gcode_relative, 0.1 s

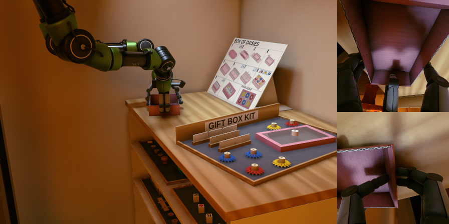R 548 37 15, 1 4 -100, -28 -96 -4, 10, tips 0 -15 130, 12 12 131, -12 12 130. L 567 122 35, -7 -27 -96, 96 -27 0, 121, tips 0 74 145, 12 -63 146, -12 -64 147. Base. Camera 174 -1280 413, 27 92 -28, 96 -29 -3

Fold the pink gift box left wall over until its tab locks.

T1 G91 G1 X-0.7 Y0.1 Z0.3 A0.0 B0.0 C0.0 S7.2
T2 G91 G1 X0.0 Y0.0 Z0.0 A0.0 B0.0 C0.0 S105.8
